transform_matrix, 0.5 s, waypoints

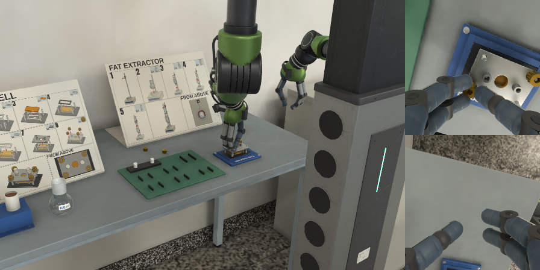R 389 -290 142, 0 0 -100, -95 -32 0, 20, tips 0 -19 146, 12 18 146, -12 18 146. L 363 -15 54, 0 1 -100, 27 -96 -1, 2, tips 0 10 145, 12 -9 147, -12 -9 146. Base. Camera -678 854 681, 75 -53 -40, -57 -82 2
right matrix: 0.320 -0.947 -0.002 0.389 -0.947 -0.320 -0.003 -0.290 0.003 0.003 -1.000 0.142; gripper: 0.020; thumb: 0.000 -0.019 0.146; index: 0.012 0.018 0.146; middle: -0.012 0.018 0.146
left matrix: 0.962 0.274 0.003 0.363 0.274 -0.962 0.012 -0.015 0.006 -0.011 -1.000 0.054; gripper: 0.002; thumb: 0.000 0.010 0.145; index: 0.012 -0.009 0.147; middle: -0.012 -0.009 0.146
base: 0.000 0.000 0.000

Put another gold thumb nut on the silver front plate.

right matrix: 0.320 -0.947 -0.002 0.389 -0.947 -0.320 -0.005 -0.290 0.004 0.004 -1.000 0.142; thumb: 0.000 -0.019 0.145; index: 0.012 0.019 0.147
left matrix: 0.575 -0.818 0.004 0.360 -0.818 -0.575 0.001 -0.015 0.002 -0.004 -1.000 0.054; gripper: 0.000; thumb: 0.000 0.003 0.142; index: 0.012 -0.003 0.144; middle: -0.012 -0.004 0.144
